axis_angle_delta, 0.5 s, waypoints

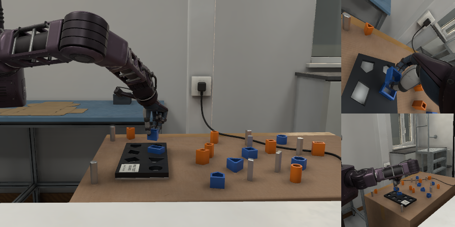R 492 -163 85, 1 0 -100, 77 63 1, 30, tips 13 16 105, 20 58 105, 5 58 105, -8 35 48, -18 34 43. Base. Camera 158 -1057 321, 40 90 -19, 91 -40 1

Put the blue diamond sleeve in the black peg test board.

position: -6.6 -0.3 -2.8; rotation: 0.06 0.41 -0.91 1.4; gripper: 1.5; thumb: 0.1 1.0 -0.2; index: -0.1 -0.5 -0.1; middle: 0.1 -0.5 -0.1; ring: 0.0 0.0 0.0; little: 0.0 0.0 0.0
base: 0.0 0.0 0.0
